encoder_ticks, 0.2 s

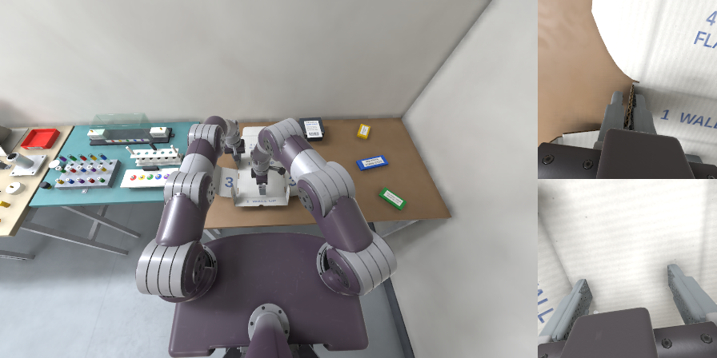R joints -27 65 17 73 -1 24 -63, 461 13 15, 0 0 -100, 100 0 0, 93. L joints -6 84 -2 54 -1 42 7, 602 137 31, 4 0 -100, 2 -100 0, 13. Torso joints 775. Base. Camera 7 -2 853, 49 -2 -87, -3 -100 0
1742,2791,2241,2883,2042,2325,1335,93,1984,3004,2023,2658,2042,2528,2126,13,775,0,0,2048

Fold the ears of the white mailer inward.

1742,2808,2245,2873,2037,2319,1334,94,1985,3005,2018,2666,2042,2520,2126,13,774,0,0,2048
